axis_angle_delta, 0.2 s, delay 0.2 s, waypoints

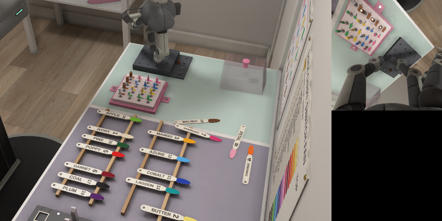R 535 177 86, -4 4 -100, -58 81 6, 12, tips 0 -19 176, 30 124 158, 0 17 178, -30 120 161. Base. Camera 799 -741 739, -18 71 -68, 96 26 3

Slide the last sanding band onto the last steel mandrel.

position: 2.2 4.5 0.0; rotation: 0.53 -0.08 -0.84 1.5; gripper: 1.3; thumb: 0.0 0.0 0.0; index: 0.0 0.0 0.1; middle: 0.0 0.0 0.0; ring: 0.0 0.5 -0.4
base: 0.0 0.0 0.0
